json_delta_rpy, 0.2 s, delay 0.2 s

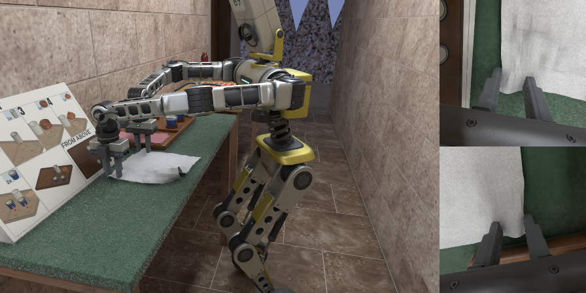R 499 -52 13, -2 1 -100, 86 -51 -2, 29. L 606 134 13, -2 2 -100, -86 51 2, 28. Base. Camera 544 1078 480, -27 -88 -38, -96 29 1

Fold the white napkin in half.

{"right": {"position": {"x": -1.0, "y": 1.1, "z": 0.1}, "rotation": {"roll": 0.3, "pitch": 0.3, "yaw": 0.4}, "grip": 0.11}, "left": {"position": {"x": -1.9, "y": 1.3, "z": 0.2}, "rotation": {"roll": 0.1, "pitch": 0.0, "yaw": 0.3}, "grip": 0.11}}
